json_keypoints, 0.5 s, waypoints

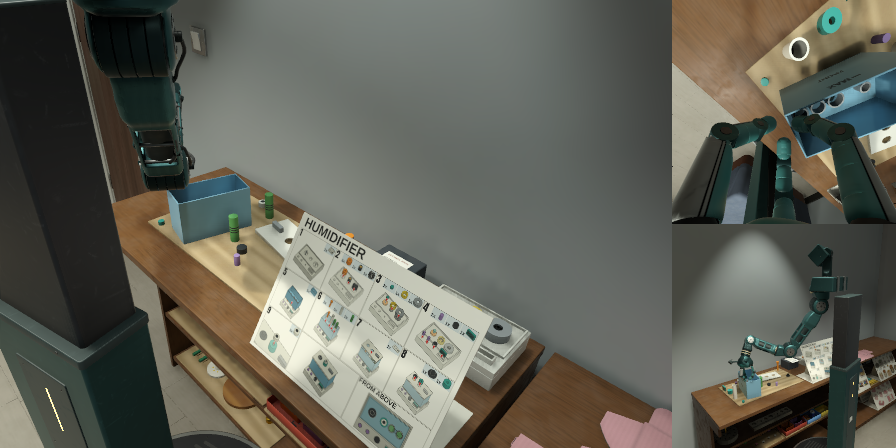R 390 361 166, 4 -10 -99, 17 -98 10, 22, tips 0 -19 153, 17 10 152, -17 10 152. Base. Camera -391 -585 752, 75 40 -52, 50 -87 5
{"arm": {"points": [385.2, 373.0, 285.0, 386.3, 382.0, 163.5, 393.4, 340.9, 167.8], "thumb": [0.0, -19.3, 152.5], "index": [16.7, 9.7, 152.0], "middle": [-16.7, 9.6, 152.2]}, "base": [0.0, 0.0, 0.000]}

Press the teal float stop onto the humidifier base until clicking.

{"arm": {"points": [388.0, 413.6, 183.4, 390.0, 421.4, 61.8, 400.0, 380.4, 66.7], "thumb": [0.0, -19.9, 152.0], "index": [17.1, 9.4, 151.9], "middle": [-17.0, 9.3, 152.0]}, "base": [0.0, 0.0, 0.001]}
